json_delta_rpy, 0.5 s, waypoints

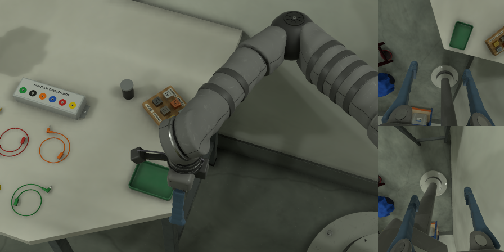R 327 94 336, 0 0 -100, 78 -63 0, 124. L 258 605 182, 0 0 -100, 78 -63 0, 124. Camera -213 806 1433, 43 -19 -88, -41 -91 0

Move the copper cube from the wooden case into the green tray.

{"right": {"position": {"x": -0.1, "y": 0.0, "z": 0.0}}, "left": {"position": {"x": 83.2, "y": -30.2, "z": -24.3}, "rotation": {"roll": -2.5, "pitch": 3.8, "yaw": -9.0}, "grip": 0.61}}
